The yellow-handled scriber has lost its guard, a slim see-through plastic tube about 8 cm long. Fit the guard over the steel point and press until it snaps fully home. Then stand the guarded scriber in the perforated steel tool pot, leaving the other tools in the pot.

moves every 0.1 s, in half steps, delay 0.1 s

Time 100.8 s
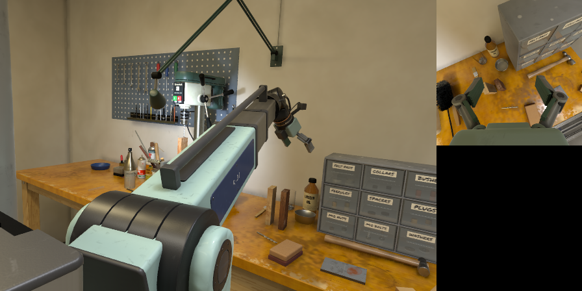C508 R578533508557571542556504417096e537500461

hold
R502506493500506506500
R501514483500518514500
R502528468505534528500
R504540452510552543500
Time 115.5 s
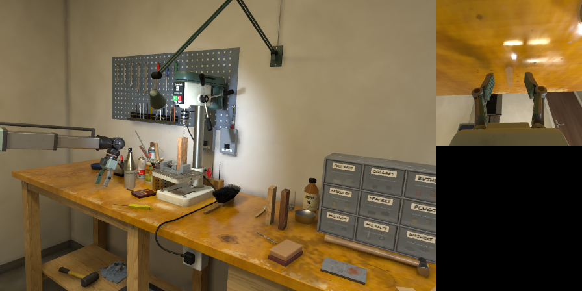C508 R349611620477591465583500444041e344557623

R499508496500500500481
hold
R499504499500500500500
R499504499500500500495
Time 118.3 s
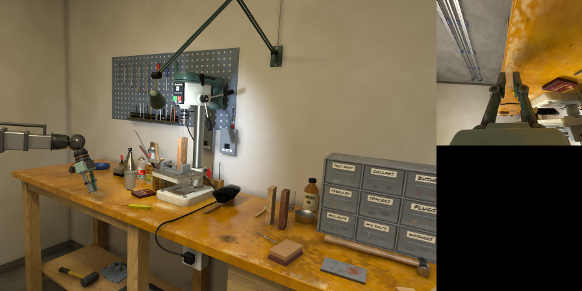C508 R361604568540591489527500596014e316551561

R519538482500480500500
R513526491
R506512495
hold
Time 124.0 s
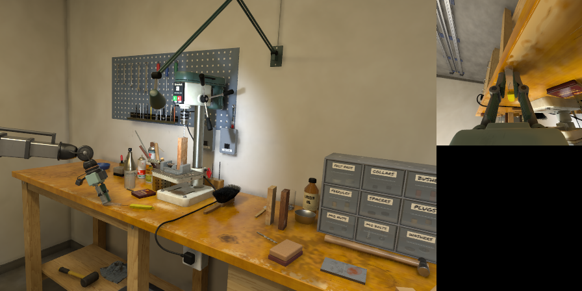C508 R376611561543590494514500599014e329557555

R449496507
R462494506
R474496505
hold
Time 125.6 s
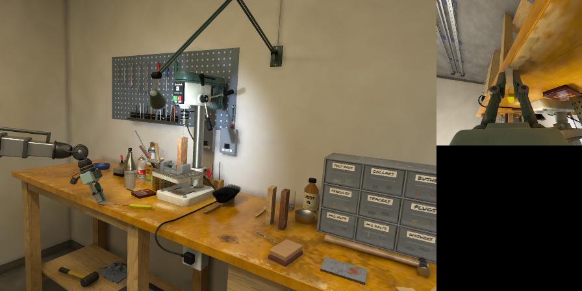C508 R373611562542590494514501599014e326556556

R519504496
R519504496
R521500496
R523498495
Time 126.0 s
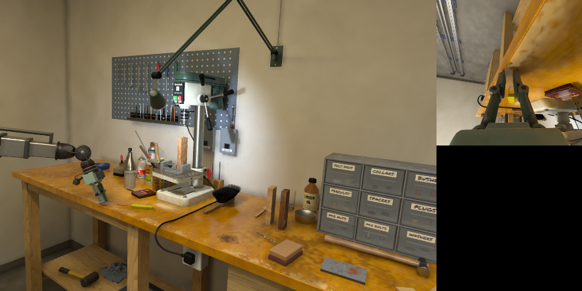C508 R376612562542590494514501599014e330557556

R528496495
R534498493
R537500493
R538500494
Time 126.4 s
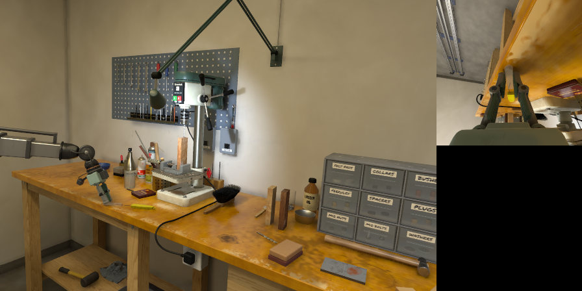C508 R382611561542591494514501599014e335557555

R533500497
R526500498
R514500498
hold
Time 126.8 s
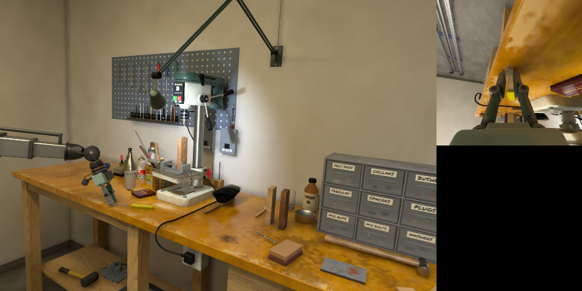C508 R387611560542591494514501599014e340557555

hold
hold
R509500497
R516502496
R524502497
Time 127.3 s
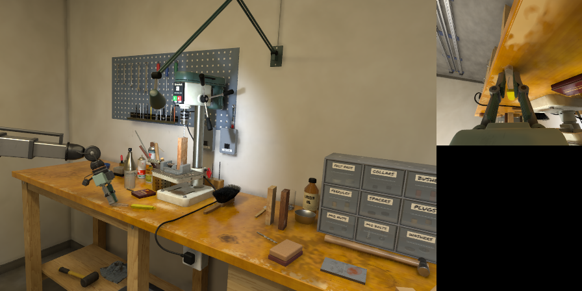C508 R388611560542590494514501599014e341557555

R524500497
R521500496
R517500498
R514500498
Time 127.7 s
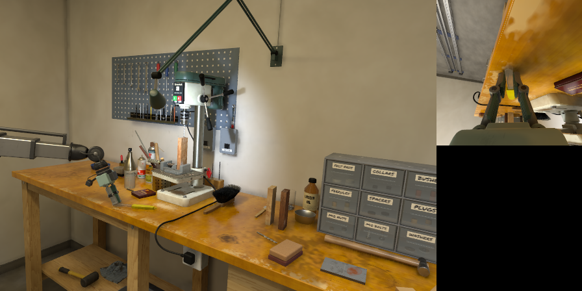C508 R392611559542590494514501599014e345557554

R514500498
R514500498
R516500499
R508500500
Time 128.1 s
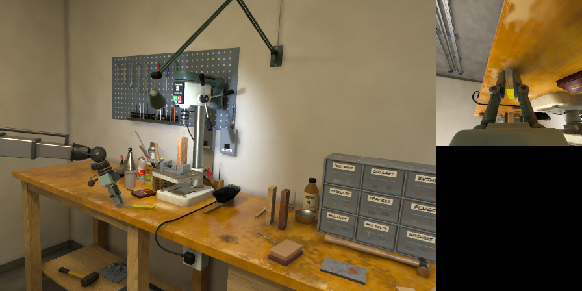C508 R395611559542590494514501599014e347557554

R500500500
R490500501
R483500502
R483500502
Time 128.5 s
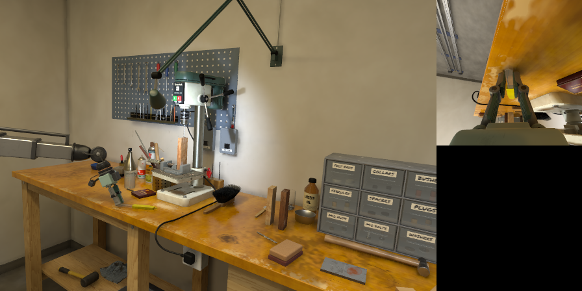C508 R394611559542590494514501599014e346557554

R487500501
hold
R499500501
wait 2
R501500499
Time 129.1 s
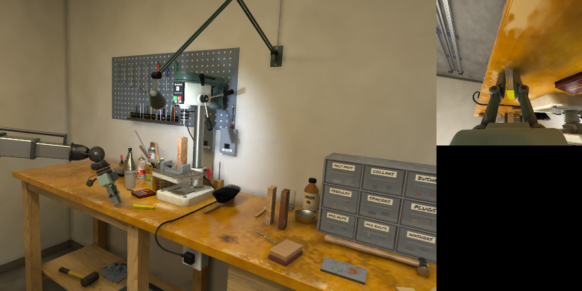C508 R392611559542590494514501599014e345557554

R503498497500498500500
R509500497
R511500498
R513500499500498500500
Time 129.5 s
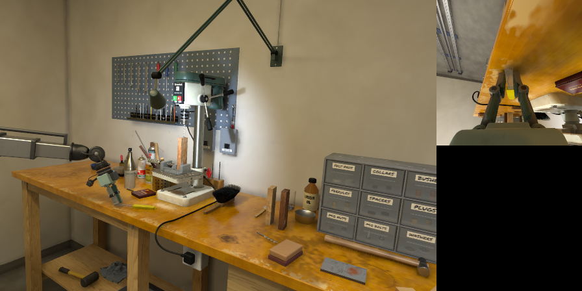C508 R393611559542590494513501599014e346557554

R510500499
R507498499
R504498499
R504498499
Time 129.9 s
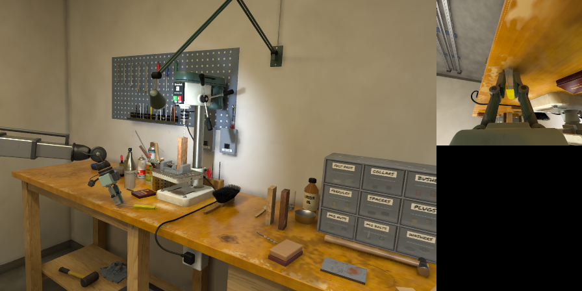C508 R395611559542590494512501599014e347557554

R503500500
hold
hold
hold
R494500500
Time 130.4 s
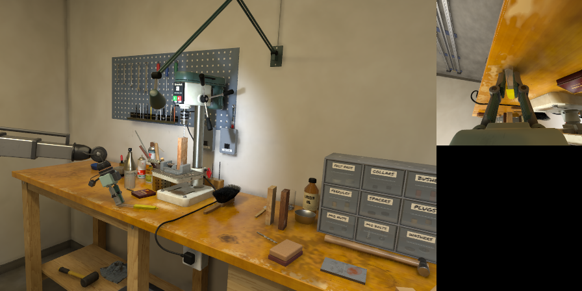C508 R395611559542590494512501599014e348557554

R490500498
R486500500
R487500501
hold
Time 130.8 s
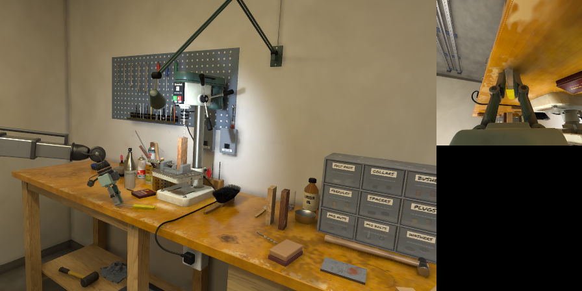C508 R393611559542590494512501599014e346557554

R496500501
hold
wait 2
R501502499
R503502497
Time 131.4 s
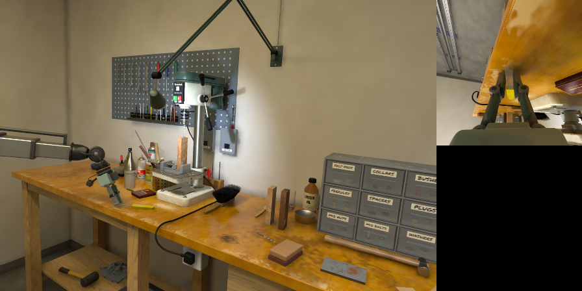C508 R393611559542590494512501599014e345557554

R506502497
R509500497
R513500499
R513500499
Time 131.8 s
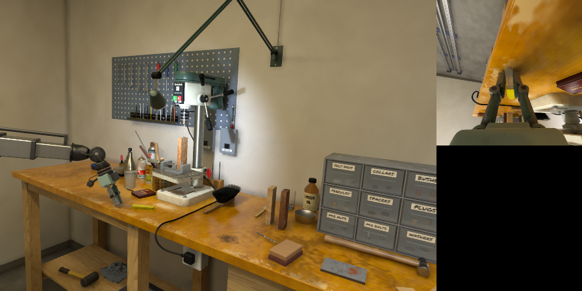C508 R394612558542590494512501599014e347557553

R513500499
hold
hold
hold
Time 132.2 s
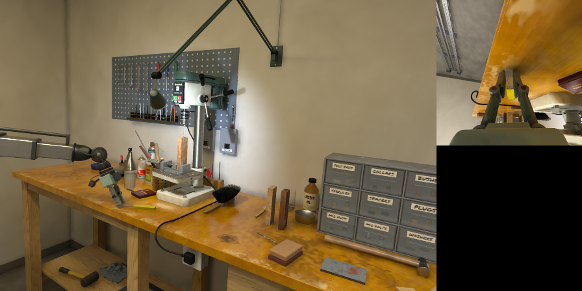C508 R396612558542591494512501599014e348557553

hold
R501498499
R503498500
R506498500
R507500499
R510500499
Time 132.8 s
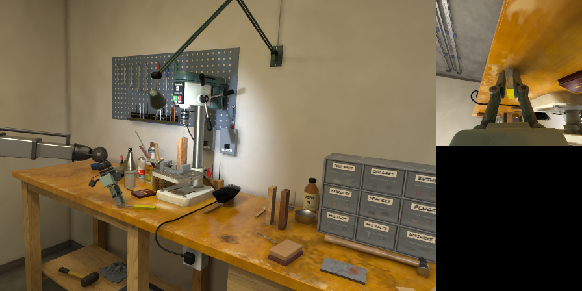C508 R396611558542591494512501599014e349557553

R510498499
R507498499
hold
hold
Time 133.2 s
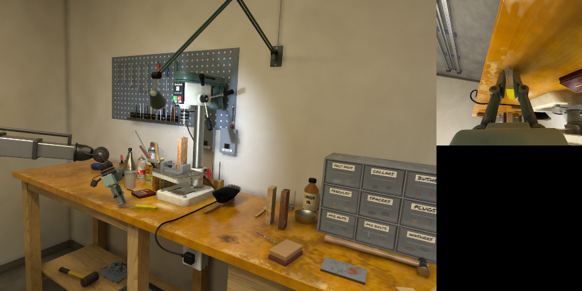C508 R398611558542591494512501599014e350557553

hold
R496500501
R489500502
R483500502
R483500502
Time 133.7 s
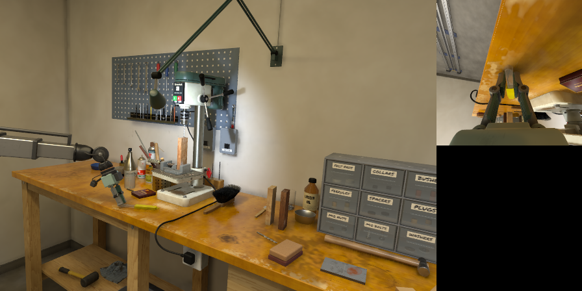C508 R397611558542591494512501599014e349557553

hold
hold
hold
R499478501502510511500
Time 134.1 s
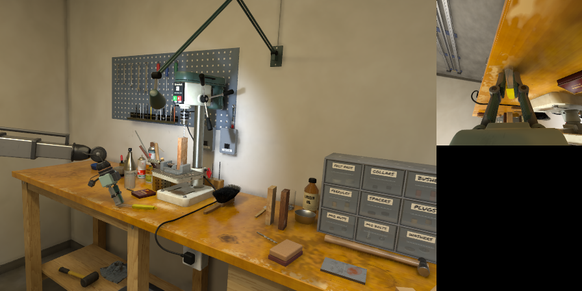C508 R395611558542590494512501599014e348557553

R497452506506520524500
R497420508511534541500
R495402513515546554500
R494396514521556557500
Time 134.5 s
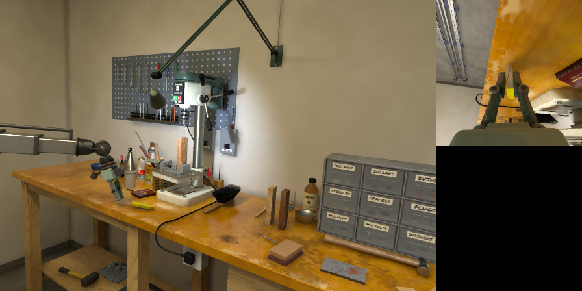C508 R395602559526596494526499597014e359544555

R494400514526562557500
R494414514531566553500
R495424515534568548500
R497434517538568541500
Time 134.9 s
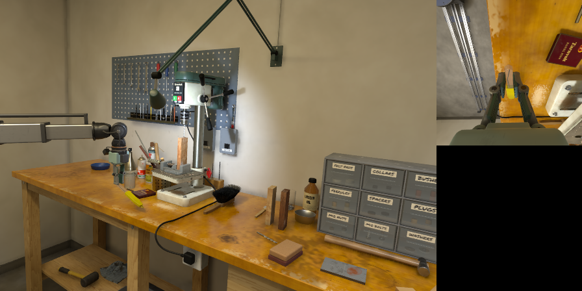C508 R394585562492599507560499580014e376529550

R498442516541570535500
R498448516546570531500
R501456516547572527500
R501464516549572520500
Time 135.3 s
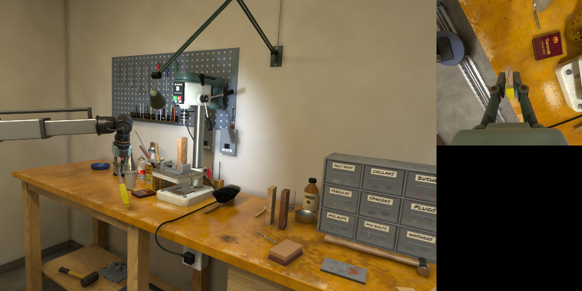C508 R393575565481590538588499547014e379525537

R502472514548572513500
R504478513549574506500
R505482514548574502500
R505490514548576496500
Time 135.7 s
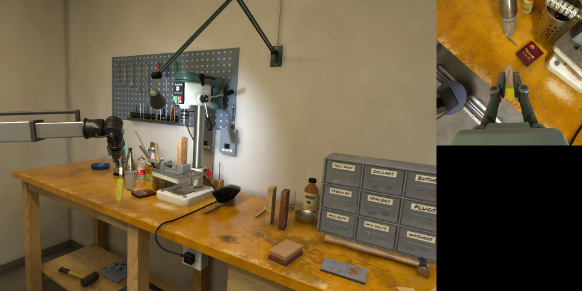C508 R394570568498573568600499503014e368531525

R505498511547574492500
R504504510541568486500
R505506506534560484500
R503516503523544487500
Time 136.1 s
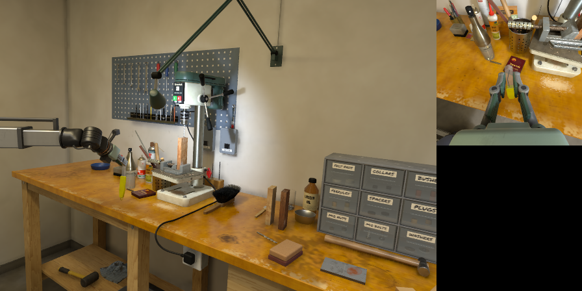C508 R395569570534551579592500460014e348541522

R501524501513526493500
R501526501506512497500
R503522503501504499500
R501518504
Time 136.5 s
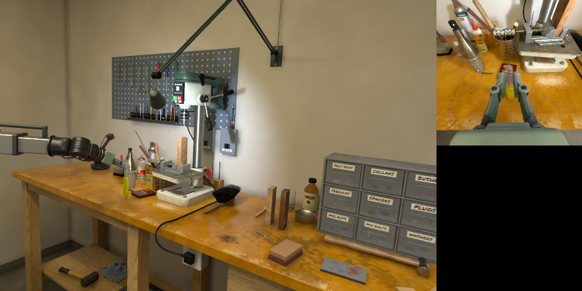C508 R395573570549543576584500446014e342548524

R501516501
hold
hold
hold
